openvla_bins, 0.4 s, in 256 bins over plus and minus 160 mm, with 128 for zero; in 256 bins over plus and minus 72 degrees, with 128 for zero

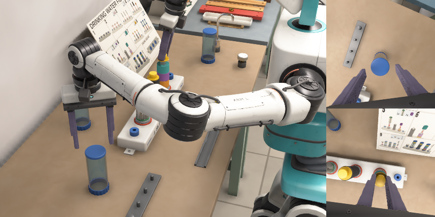R 1 -187 1646, -20 77 60, 31 -53 79, 25. L -183 84 1257, 0 83 56, -98 12 -17, 79. Base. Camera 1807, 0 -83 -56

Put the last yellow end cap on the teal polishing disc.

128 128 128 128 128 128 0 128 130 129 128 128 128 157 128 128 128
